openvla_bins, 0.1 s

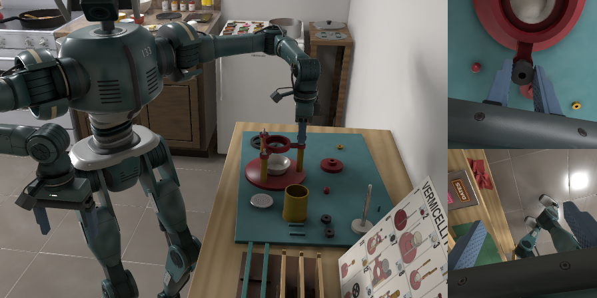R -325 170 897, 0 87 49, -99 -6 12, 96. L 232 -37 1272, 2 87 50, 15 -50 85, 25. Base. Camera 1608, -1 -86 -50

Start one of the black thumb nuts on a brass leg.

128 128 128 128 128 128 222 128 129 128 128 128 128 0 128 128 128
